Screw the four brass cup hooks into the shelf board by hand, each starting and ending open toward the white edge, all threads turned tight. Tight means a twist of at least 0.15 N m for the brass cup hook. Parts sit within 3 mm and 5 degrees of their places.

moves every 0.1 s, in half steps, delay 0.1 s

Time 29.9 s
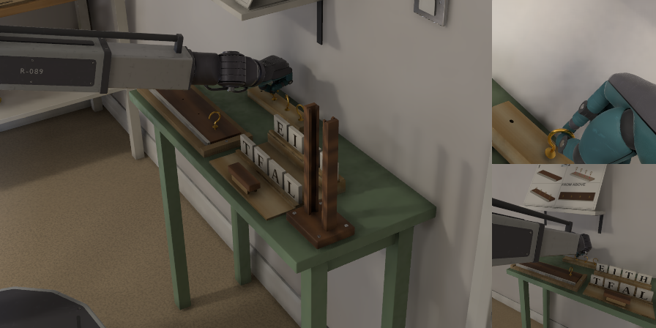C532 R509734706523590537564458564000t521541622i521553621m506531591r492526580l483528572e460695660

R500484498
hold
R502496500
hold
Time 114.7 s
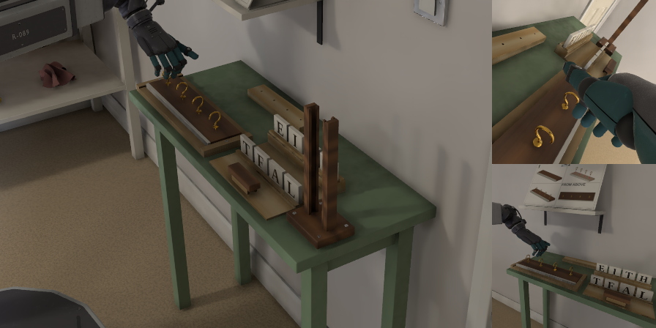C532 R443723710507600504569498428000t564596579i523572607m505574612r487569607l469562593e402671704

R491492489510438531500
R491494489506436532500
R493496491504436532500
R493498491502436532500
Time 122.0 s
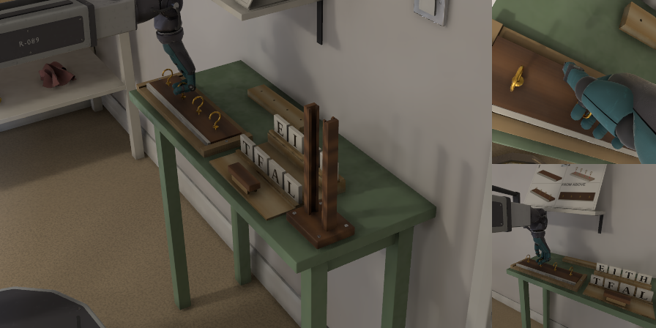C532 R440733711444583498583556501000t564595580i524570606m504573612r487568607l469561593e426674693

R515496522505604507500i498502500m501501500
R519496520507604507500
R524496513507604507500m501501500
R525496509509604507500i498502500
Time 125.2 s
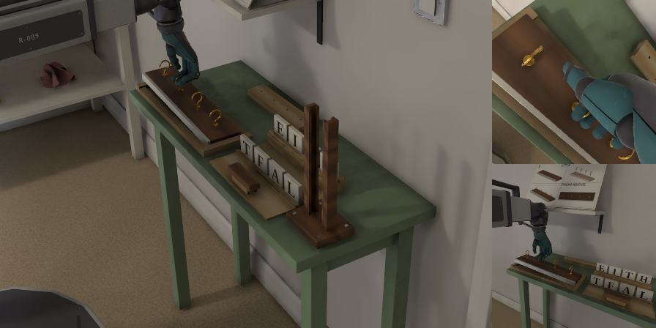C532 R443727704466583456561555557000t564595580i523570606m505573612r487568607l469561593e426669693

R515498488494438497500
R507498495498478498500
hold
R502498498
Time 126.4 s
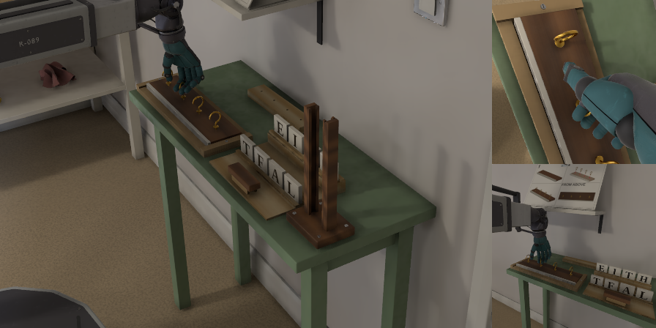C532 R444733704470583453558555560000t564595580i522570606m505572611r487568607l469561593e426674693

R488500520511602505500
R493500523509604505500
R499500524509602505500
R505498524507602505500m500501501
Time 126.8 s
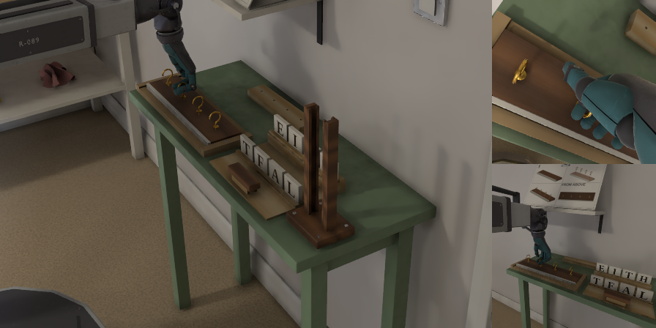C532 R440733710446584492583555508000t564595580i524570606m505572611r487568607l469561593e425674693

R509498523505604507500i499502500
R515498522505604509500
R519496520505604509500
R524496515507604507500i498503501
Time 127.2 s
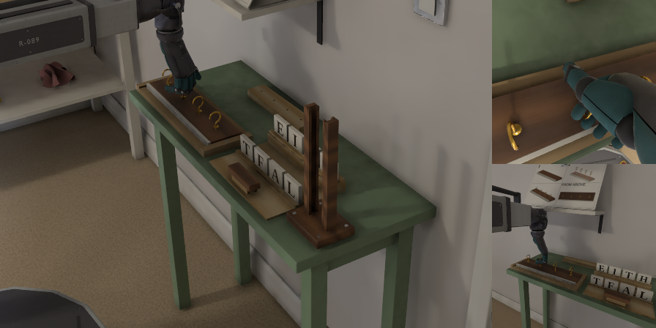C532 R443733717452580536563560451000t564595580i524570606m504572612r487568607l469561593e427674694

R526496511509604507500m501501500
R527496505511604505500
R528496501511604505500i498503500
R528498495510604503500m502501500
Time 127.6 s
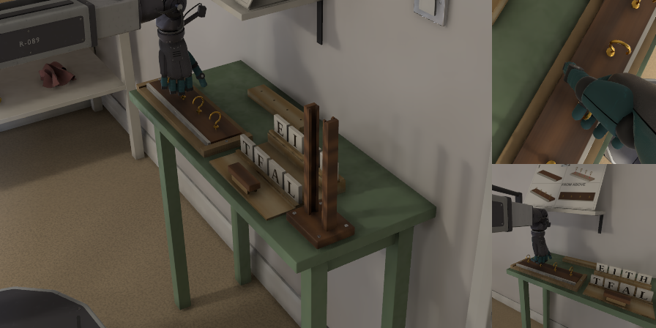C532 R449732721491575565511566426000t564595580i523571606m504573612r487568607l469561593e427674693

R527498491510602501500i498502500
R524498485508602501500m502501499
R520498483506592501500
R509498491502532500500
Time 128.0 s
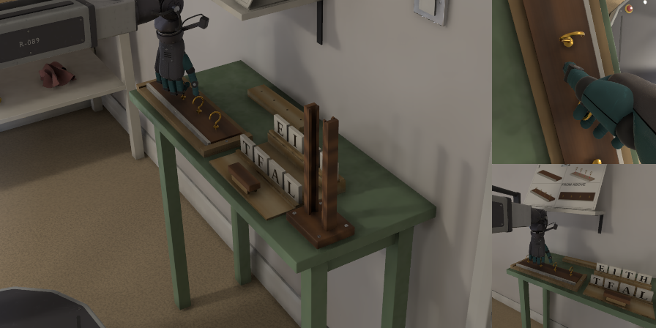C532 R456731719538571559459570441000t564595580i521571606m505573612r487568607l469561593e425674692

R496498500498472498500i500501500
R496486502498464498500
R500474500
R502470498
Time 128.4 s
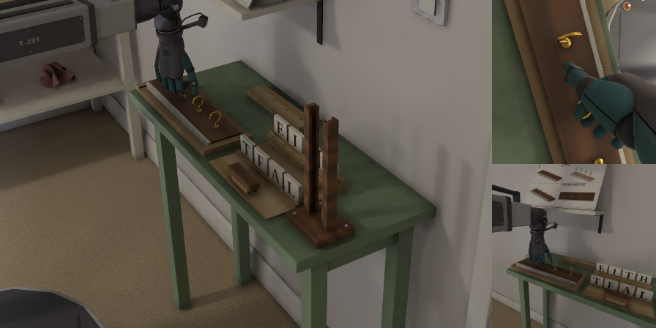C532 R455728719530571563469570436000t564595580i522573606m505574612r487568607l469561593e425672692

R500472498498490500500i500499500m500499500
R490482501496454500500i500498500
R483494506494416501500i500497500
R478502505490396499500
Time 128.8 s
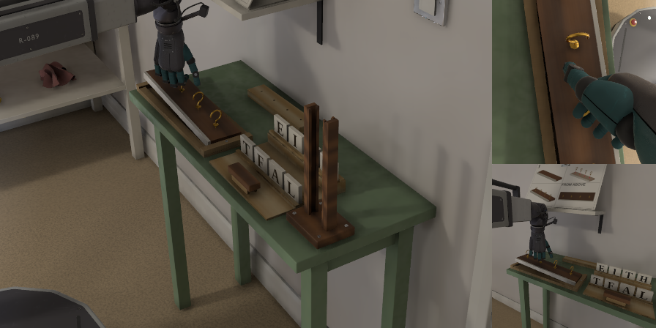C532 R451726720502574568498568426000t564595580i523573607m504574612r487568607l469561593e426669692

R476502499490392497500i500496499m501498500
R475502493490392497500i499496499
R476500489489394495500
R480500484491394493500i499497499
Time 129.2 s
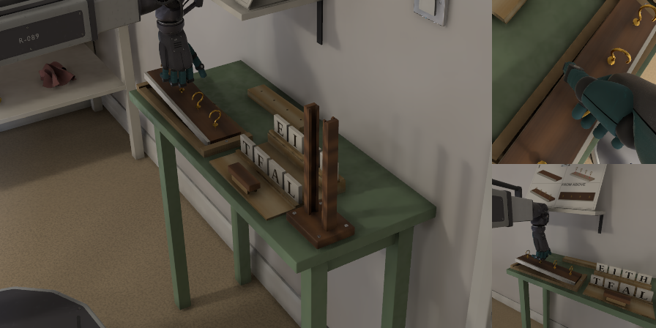C532 R445726719461578549549562439000t564595580i523571607m504573612r487568607l469561593e428669694

R481502480493392491500
R487502475495392491500i499498499
R491500473495394493500i499498499
R498500470493394493500
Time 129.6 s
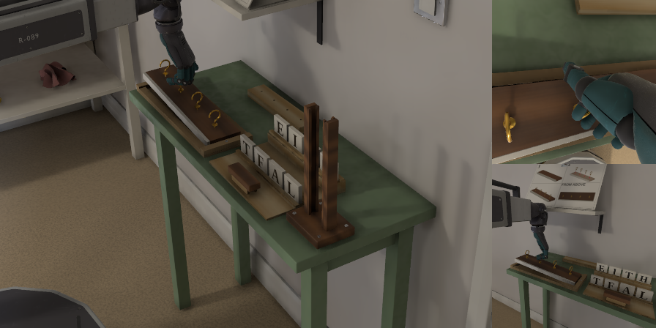C532 R441727712444583505582556492000t564595580i523570606m504572612r487568607l469561593e426669693

R503500471493394495500m502500499
R509500473491394495500i499499499
R515498474491392495500
R519498477491392495500i499500499
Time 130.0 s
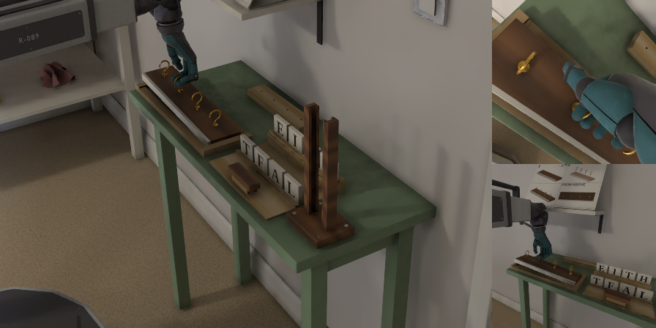C532 R443727705462583460566555550000t564595580i522569605m505573612r487568607l469561593e426669693

R520496481491400495500i499500500
R513498488496438497500
R505498495500478498500i499500500
Ri499500500
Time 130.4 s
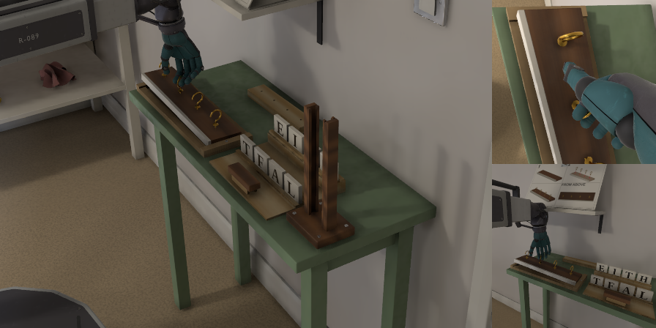C532 R446727702487582444538556574000t564595580i522570606m506573612r487568607l469561593e426669693

Rm500500499
R502500498m500499500
R502510498
R502522500m500499500
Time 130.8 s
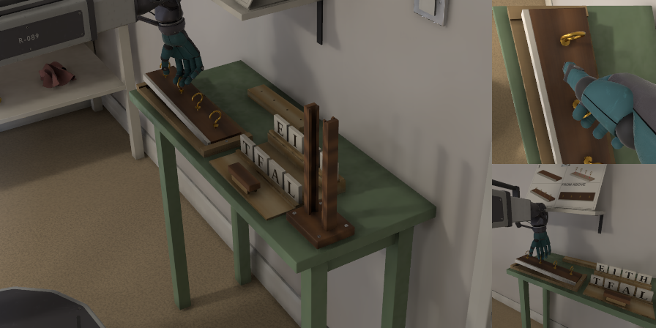C532 R446728702487582444538556574000t564595580i522571606m505573612r487568607l469561593e426670693

R502528500
R500526498500506500500
R493518505504542501500i500501501
R487510512509580505500
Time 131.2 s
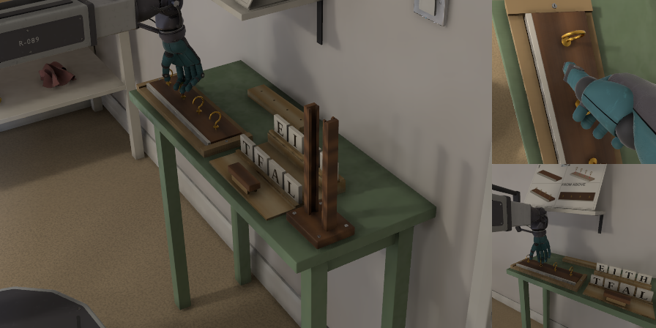C532 R445733703480582447547555569000t564595580i522569605m505572611r487568607l469561593e426674693

R486502516509598505500i501502501
R488500520509602505500m500501501
R493500523509604505500i500502501
R499498524509604507500
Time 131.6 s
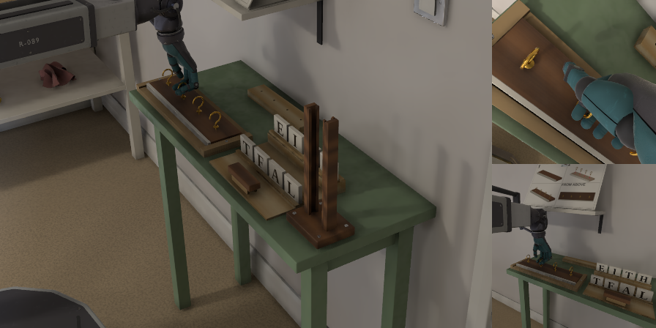C532 R441733708449584481581554523000t564595580i523570606m504573612r487568607l469561593e425674693

R505498524507602507500
R509498523505602505500i499502500
R515498522505604507500m501501500
R519498520505604509500
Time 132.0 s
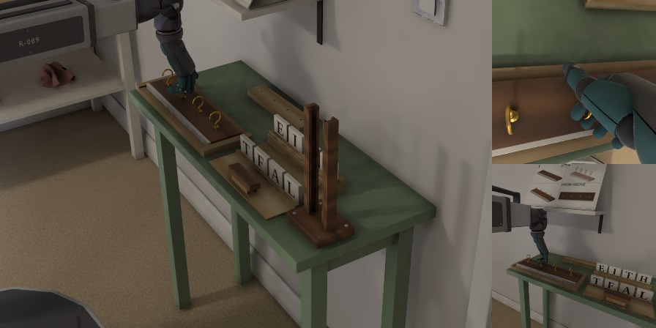C532 R442733716448581526573558464000t564595580i523570606m504572612r487568607l469561593e426674694

R522498513507604509500i498502500
R526496511509604507500
R527496505509604505500
R528496501511602505500i498503500
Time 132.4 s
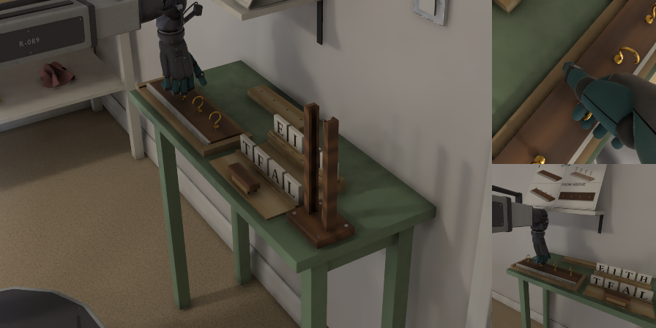C532 R447732720479577561526564428000t564595580i523570606m505573612r487568607l469561593e427674694

R528496495510602503500m501501500
R527496491510604501500
R524498485508604501500
R522498483506592501500
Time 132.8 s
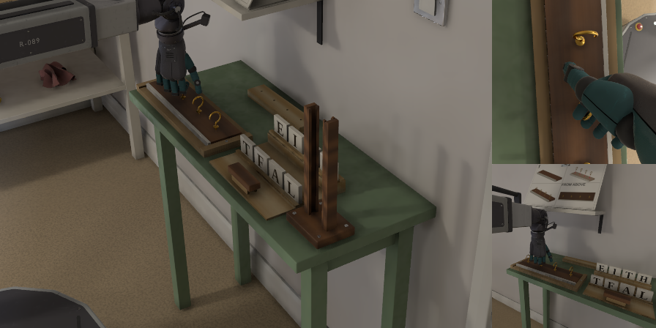C532 R454732720528572564469570435000t564595580i522571606m505573612r487568607l469561593e426674692

R509498493502532500500
R496498500498472498500i500501500
R494488501498464498500
R500476500
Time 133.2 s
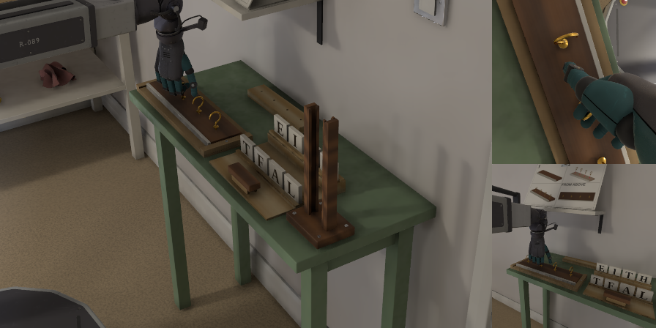C532 R455731719530572563468570436000t564595580i522573606m505574612r487568607l469561593e425673692

R502470500500494500500i500499500
R500472500498490500500m501499499
R492484501496454500500i501498500
R485496506494416501500m500499500
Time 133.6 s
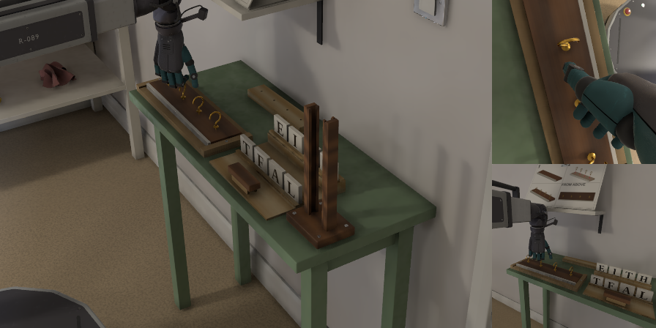C532 R453725720520573566478569431000t564595580i522572606m506573611r487568607l469561593e426669692

R478502505492398499500m499500500
R476502499490394497500
R475502493490394497500m499500500
R476504489489394495500
